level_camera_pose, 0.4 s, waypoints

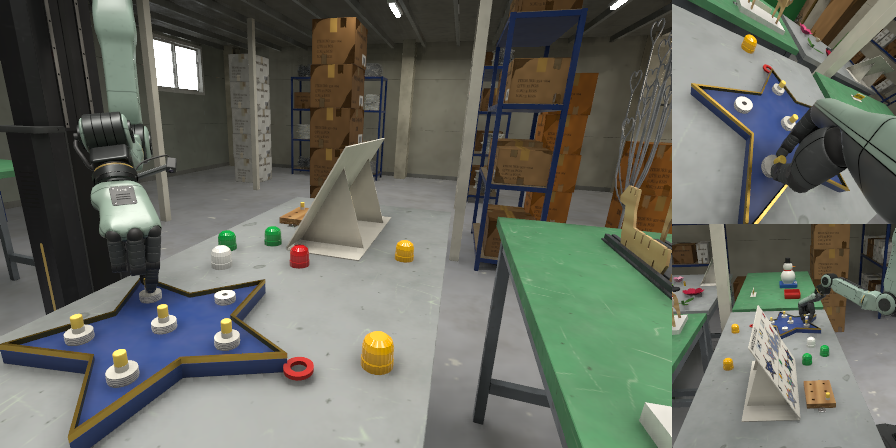R -308 270 564, 0 100 0, 57 0 -82, 2, tips 20 41 148, 22 69 151, 8 54 76, -14 51 67. Base. Camera 330, 1 28 96, 100 -3 0
R423568391500600500557500418002t500500500i500500500m500500500r500500500 B500500500

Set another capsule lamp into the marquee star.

R423568391500600500557500418005t500497500i500502500m500499500r500499500
